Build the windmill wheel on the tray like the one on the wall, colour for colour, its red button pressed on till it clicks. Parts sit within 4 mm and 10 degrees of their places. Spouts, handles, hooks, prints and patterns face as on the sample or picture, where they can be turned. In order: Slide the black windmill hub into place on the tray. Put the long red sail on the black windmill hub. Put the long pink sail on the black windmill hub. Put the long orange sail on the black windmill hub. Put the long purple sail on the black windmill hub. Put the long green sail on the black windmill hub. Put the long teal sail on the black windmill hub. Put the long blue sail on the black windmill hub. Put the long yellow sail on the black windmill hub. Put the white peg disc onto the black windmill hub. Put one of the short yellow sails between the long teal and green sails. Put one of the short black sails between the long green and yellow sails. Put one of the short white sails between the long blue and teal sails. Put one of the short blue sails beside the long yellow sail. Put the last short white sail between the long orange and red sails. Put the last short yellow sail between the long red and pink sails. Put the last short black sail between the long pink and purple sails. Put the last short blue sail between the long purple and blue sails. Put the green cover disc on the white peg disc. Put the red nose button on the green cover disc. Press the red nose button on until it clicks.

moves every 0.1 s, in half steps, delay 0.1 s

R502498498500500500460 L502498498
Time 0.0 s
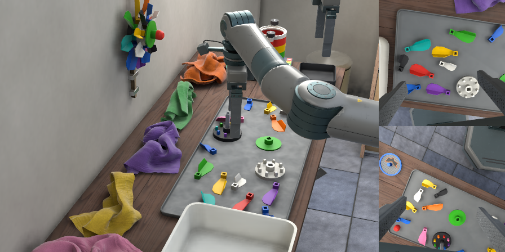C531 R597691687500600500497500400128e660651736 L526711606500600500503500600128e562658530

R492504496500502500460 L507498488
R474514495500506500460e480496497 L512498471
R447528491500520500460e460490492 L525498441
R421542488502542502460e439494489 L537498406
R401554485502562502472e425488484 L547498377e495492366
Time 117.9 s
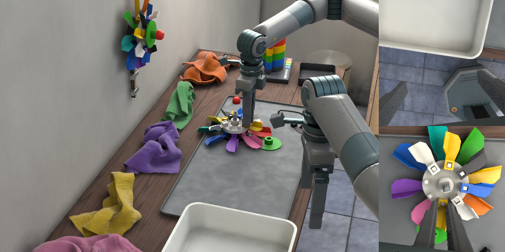C531 R543751674500600500542500591015e612667721 L561711517500600500503500600128e589661439

hold
R502498500500500500510
R502498500500500500503
R502490498
R502478498
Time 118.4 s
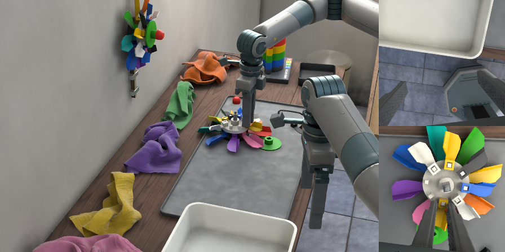C531 R543751674500600500542500591018e612667722 L561711517500600500503500600128e589661439

R514462503500502500500
R535450512500504500500
R571452524500516500500
R610464538500534500500
R639482549500550500509e623510559
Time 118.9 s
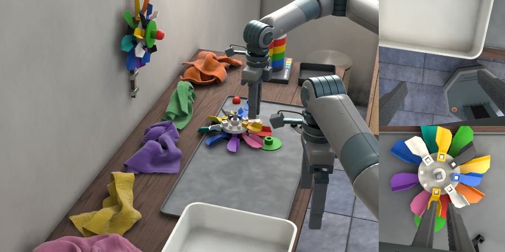C531 R552743677500600500549500587018e621665727 L561711517500600500503500600128e589661439

R653500556500560500500e643520560
R649524554500562500500
R633552547500558498500
R602568535500546498500
R565572521500530498500
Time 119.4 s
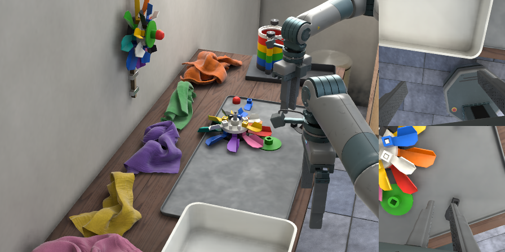C531 R578747687499600500577501564027e645670736 L562710517500600500503500600128e589661439

R532556508500516498500
R514534503
R506514500
hold
hold
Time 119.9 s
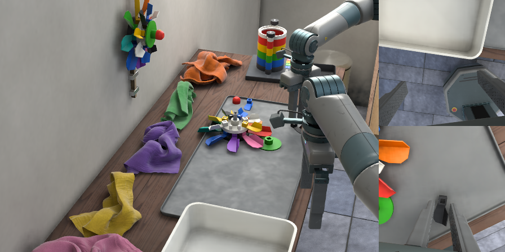C531 R584756689500600500583500556027e652674738 L561711517500600500503500600128e589661439

hold
R502508498
R502518498
R502522498
R502518498
R500512498
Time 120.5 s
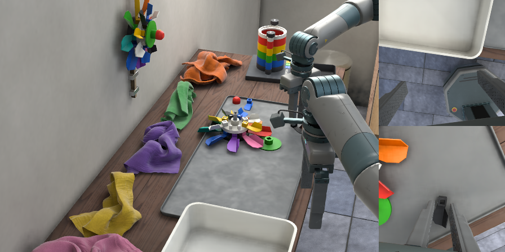C531 R584759689500600500583500556027e651674737 L561711517500600500503500600128e589661439

R500506500500500502473
hold
hold
hold
hold
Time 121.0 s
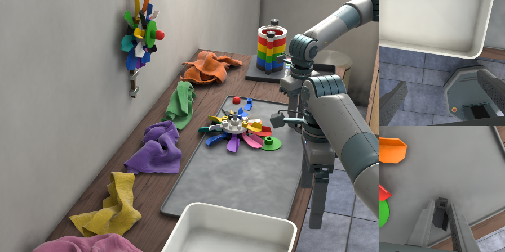C531 R583761689500600500583500556027e651675738 L561710517500600500503500600128e589661439

hold
hold
hold
R502492498
R500472498
R494446494500502500500
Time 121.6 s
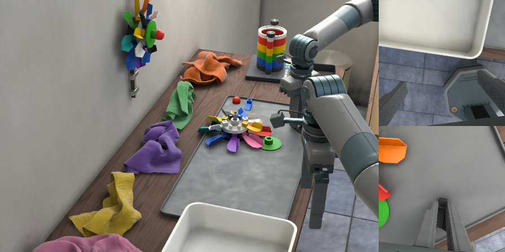C531 R583760689500600500583500556015e652675738 L561711517500600500503500600128e589661439

R469416484500508500500
R438400471500514500500e433462484
R403410455502518498500e388452470
R377432443502520498500e361448455
R360462435502520500500e347454440
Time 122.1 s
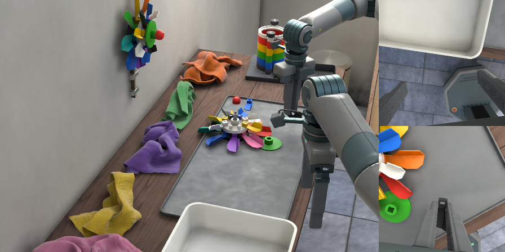C531 R575746686500600500586501551015e643670736 L562710517500600500503500600128e589661439

R352482432500522502500
R358500434500520502500
R369510439500518502500
R397522451500512502500
R428528466
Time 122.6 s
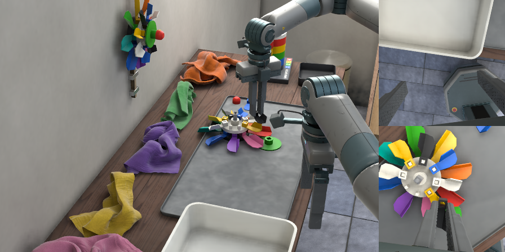C531 R546742673501600500593499538015e614663722 L561711517500600500503500600128e589661439

R461524482
hold
hold
R502500500500502502500
hold
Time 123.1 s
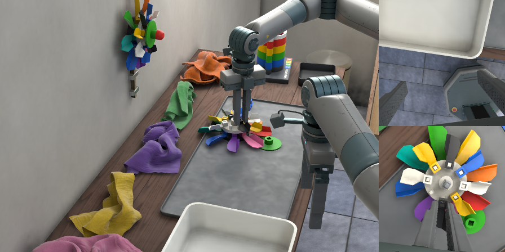C531 R537746669500600500594500535015e605665717 L561710517500600500503500600128e589661439

hold
hold
R502500502500502500500
R500504502500504500500
R500506502
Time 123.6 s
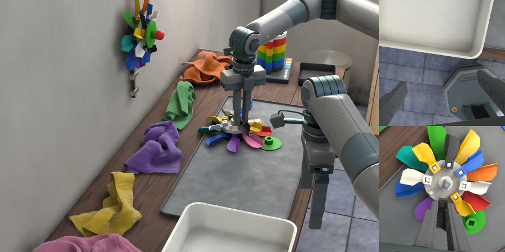C531 R537746669500600500594500534015e606665717 L561711517500600500503500600128e589661439

R500510502
R500514500500504500500
R502518498
R502516498500504500500
R502512498
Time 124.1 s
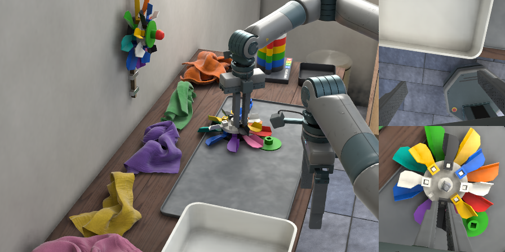C531 R537750669500600500595500531015e605666717 L561711517500600500503500600128e589661439

R502506500
Re496496496
hold
hold
hold
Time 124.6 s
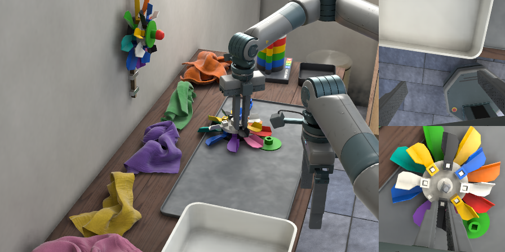C531 R537751669500600500595500531015e605666717 L561711517500600500503500600128e589661439

hold
R502498498500500500510
R502498498500500500503
R502490500
R502478500
R502456506
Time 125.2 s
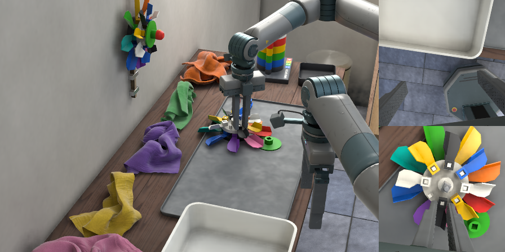C531 R537751669500600500595500531018e605666716 L561711517500600500503500600128e589661439

R505434516500502502500
R513426547500508500500
R521432589500518500500
R529452629500528500509
R534472652500534500500e579500548
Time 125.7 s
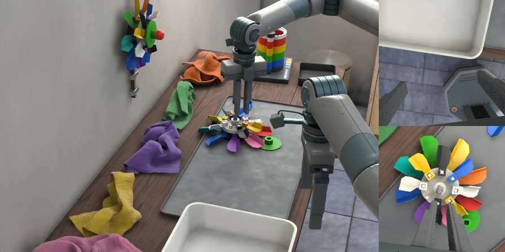C531 R538740675500600500596500527018e610662720 L561711517500600500503500600128e589661439

R537488660500536500500
R537496662500538500500
R537508660502538500500
R536524656502538500500
R531550639502534500500
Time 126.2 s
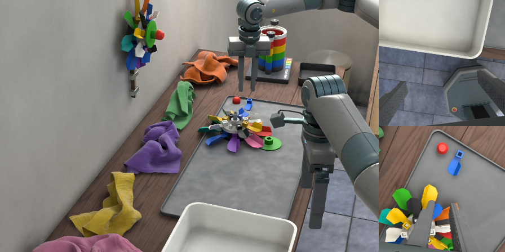C531 R544737707500600499600500502027e627664729 L561710517500600500503500600128e589661439

R526582607502532500500
R518594569502524500500e504524504
R510588538e498522500
R505562516e494516498
R504534504e494512498
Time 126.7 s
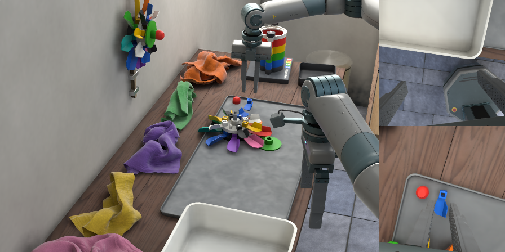C531 R549752728500600499598500482027e633670732 L561710518500600500503500600128e589661439

Re496504498
hold
R500498498500502500500
hold
hold
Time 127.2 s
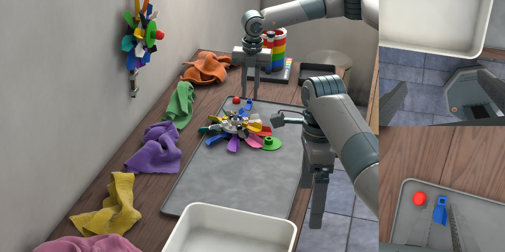C531 R549756729500600500598500481027e633671732 L561711517500600500503500600128e589661439

R502508498
R502518498
R502522498
R502518498
R502510498
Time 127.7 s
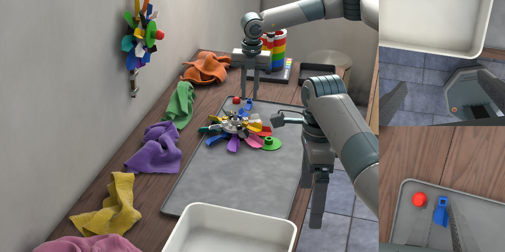C531 R549759729500600500598500480027e632672732 L561710517500600500503500600128e589661439

R502504498500500502473
hold
hold
hold
R502494498
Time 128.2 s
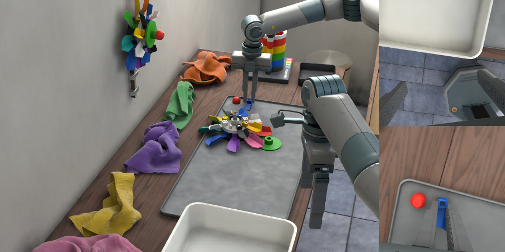C531 R549760729500600500598500480015e632672732 L561710517500600500503500600128e589661439

R500476498
R496450492
R479420473500504500500
R459402448500508498500
R434408419502512498500
R417430400502516498500e405462451
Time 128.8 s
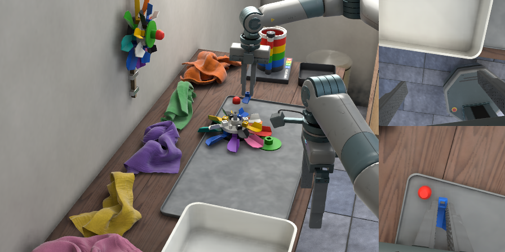C531 R545748724500600500597500478015e627668730 L562710518500600500503500600128e589661439

R406456387500516500500
R401476379500518502500
R403488371500518502500
R413494364500516502500
R438496357500516502500
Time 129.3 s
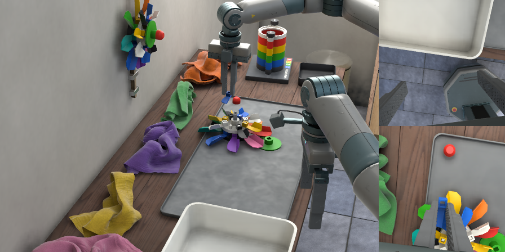C531 R527741703500600500595500467015e610664720 L561711517500600500503500600128e589661439

R472498353500516502500e433488444
R519502365500516500500
R552510385498512500500
R560520419498508500500
R547530449
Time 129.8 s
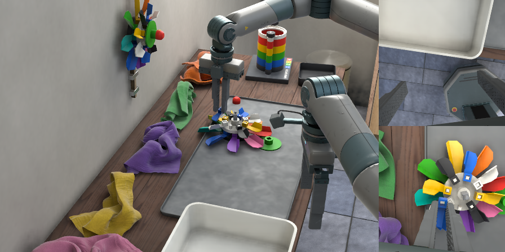C531 R522742676500600501590501457015e599662711 L561711517500600500503500600128e589661439

R529526474
hold
R506504496
hold
hold
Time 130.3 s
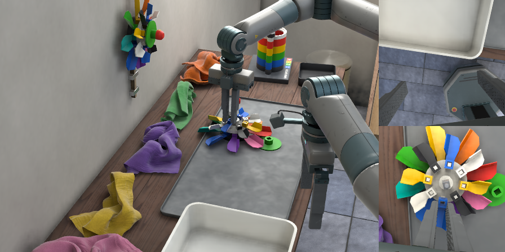C531 R528746669500600500590500456015e600663712 L561711517500600500503500600128e589661439

hold
R502502502500502500500
R502506502500504500500
R502512502
R502516500500504500500
R502518500
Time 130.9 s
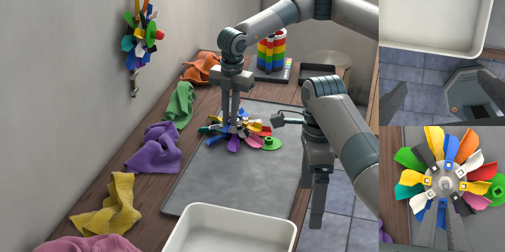C531 R528748669500600500589500454015e600663712 L561711517500600500503500600128e589661439

R502518498
R502514498500498500500
R502506498500496502500
hold
hold
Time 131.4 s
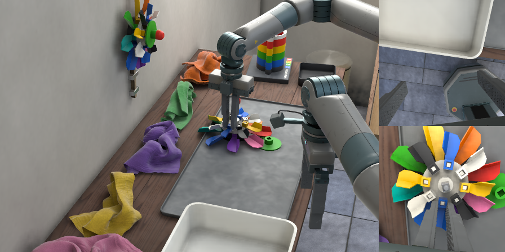C531 R528751669500600500589500454015e600665712 L561711517500600500503500600128e589661439

R502498500500498500500
hold
hold
hold
R502498498500500500510
R502498498500500500503
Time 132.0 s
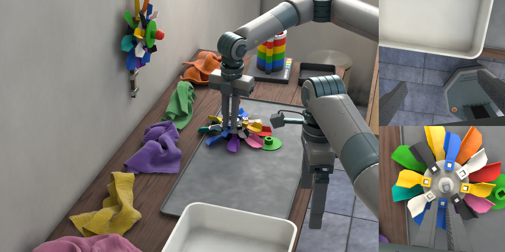C531 R528751669500600500590500455015e600665712 L561711517500600500503500600128e589661439

hold
R502498500
hold
hold
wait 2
R502484500
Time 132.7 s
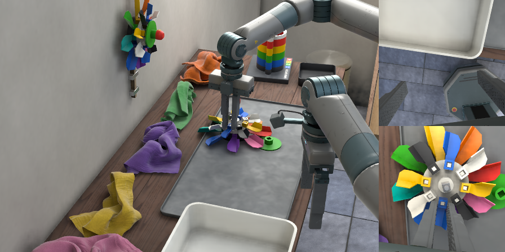C531 R528751669500600500590500455018e600665712 L561711517500600500503500600128e589661439

R506470498500498500500
R520454495500482500500
R538448492500462500500
R552458491500426500500e529480520
R560472491500392500512
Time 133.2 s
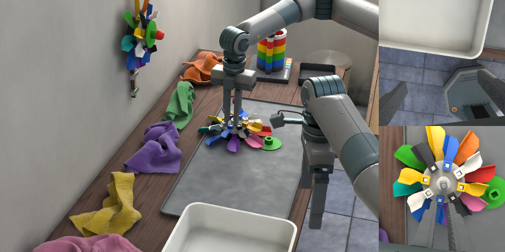C531 R531745669500600500593500463018e602663714 L561711517500600500503500600128e589661439

R564486491500370500500
R565492488500360498500
R563496489500356498500e529506522
R565500488500354498500e529502520
R563506489500354500500
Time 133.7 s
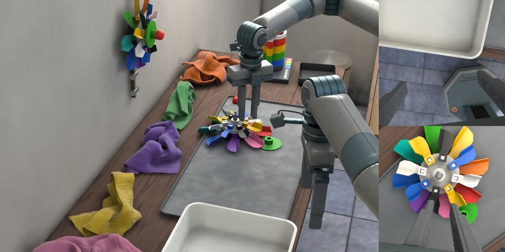C531 R543742667500600500589500546030e609662719 L561710517500600500503500600128e589661439

R563512489500356500500
R559520489500356500500
R553530489500360498500e517520513
R544542492500384498500e511520509
R530548494500416498500e502520504
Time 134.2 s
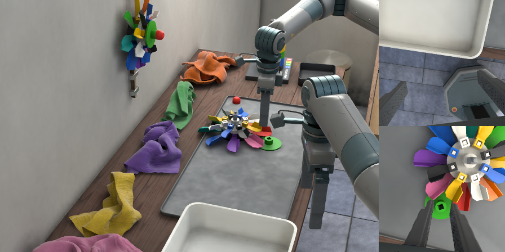C531 R555745665500600500508500600030e615665723 L561710517500600500503500600128e589661439

R520538497500450500500e502514502
hold
hold
hold
hold
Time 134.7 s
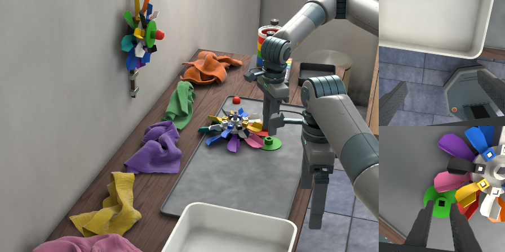C531 R559752664500600500469500595030e617667724 L561711517500600500503500600128e589661439

hold
R502512500500502500500
R502526500
R502540500
R500544500500502500500
R500540500
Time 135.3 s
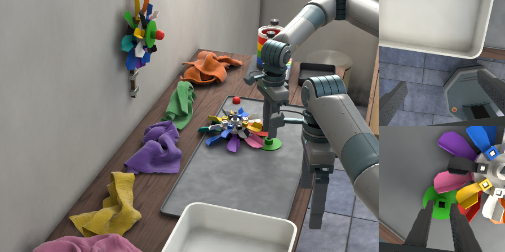C531 R559755664500600500470500595030e616669724 L561711517500600500503500600128e589661439

R502530498
R502518498
R502508498500500500470
hold
R502500500
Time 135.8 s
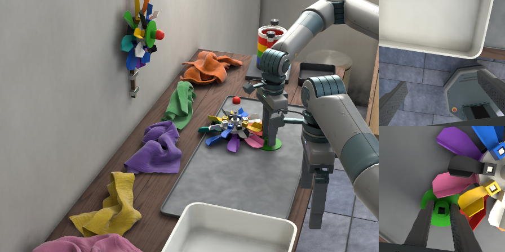C531 R559761664500600500471500596020e615671724 L561711517500600500503500600128e589661439

hold
R504500498
R514500493
R523498487
R533498482
R535498480
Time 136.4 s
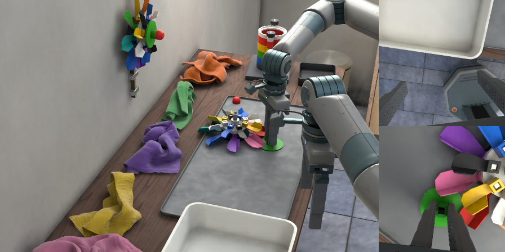C531 R561761663500600500471500596020e615671724 L561711517500600500503500600128e589661439

R527498485
R519494489
R510474493
R504448498500502500500e504474502
R496408502500512500500e510462505
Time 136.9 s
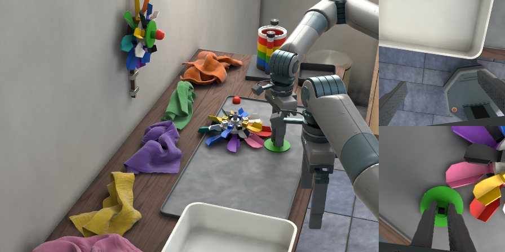C531 R565760661500600500471500596020e616671725 L561711517500600500503500600128e589661439

R489380511500526500500e512450503
R466380532500542500500e510456501
R441398553500550500500e502462496
R420436570500550500500e492478492
R412468579500544500500e483490489
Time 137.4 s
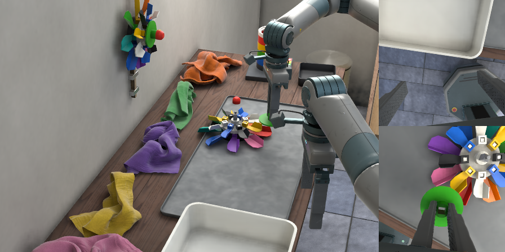C531 R558739666500600500493500600020e619663725 L561710517500600500503500600128e589661439

R424496568e481498489
R445512551502514502500e483504491
R470512530502506502500
R487508513
R496502504
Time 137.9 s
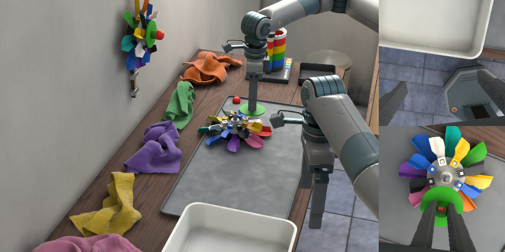C531 R546739678500600500510500600020e617662724 L561711517500600500503500600128e589661439

hold
hold
hold
R484498501500498500500
R464500502500496500500
R446502503
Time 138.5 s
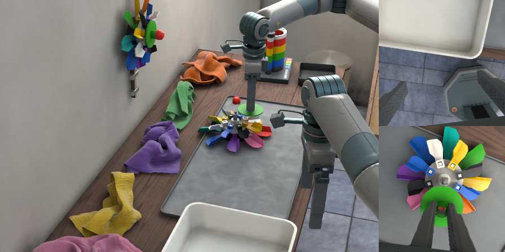C531 R544739678500600500509500600020e616663724 L561710517500600500503500600128e589661439

R440504503
R450502503
R466500502
R482504499
R494510500
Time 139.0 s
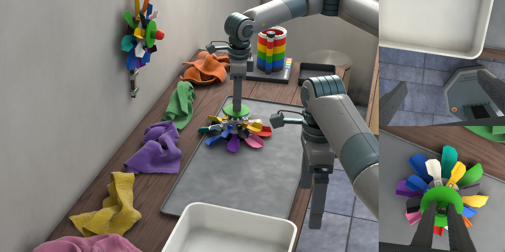C531 R534740679501600500508500600020e609663719 L561711517500600500503500600128e589661439

R500516500
R500518500
R502522500
R502524500
R502524498
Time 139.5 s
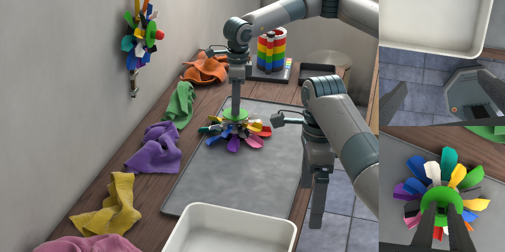C531 R533744679500600500508500600020e608664718 L561710517500600500503500600128e589661439

R502524498
hold
hold
hold
hold
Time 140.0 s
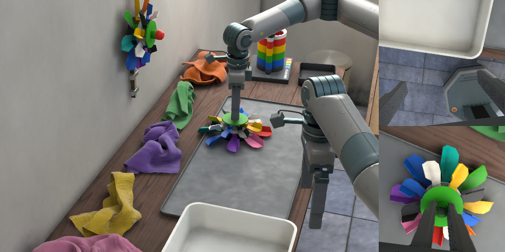C531 R533748679500600500508500600020e607666718 L561711517500600500503500600128e589661439

R502498498500500500514
hold
hold
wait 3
R502494500
R502478500
